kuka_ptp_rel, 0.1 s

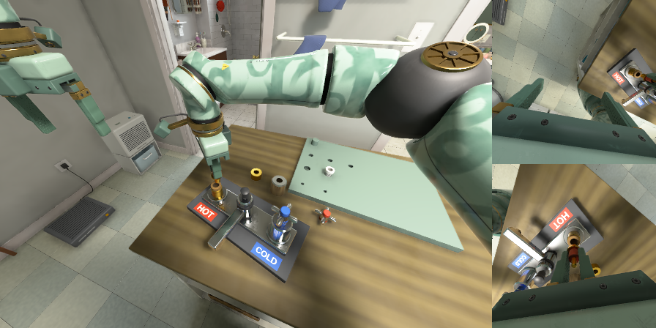R joints 120 -9 -101 71 -99 101 -74, 468 110 141, 0 -1 -100, 86 51 0, 18. L joints 150 64 -115 103 164 -134 87, 436 369 272, 0 0 -100, 0 -100 0, 110. Torso joints 262. Base. Camera 181 8 441, 73 6 -69, 8 -100 0

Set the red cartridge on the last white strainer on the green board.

R: PTP_REL {A1 0.18, A2 2.69, A3 -0.27, A4 2.15, A5 -0.08, A6 -0.23, A7 0.61}
R: GRIP(0.3)
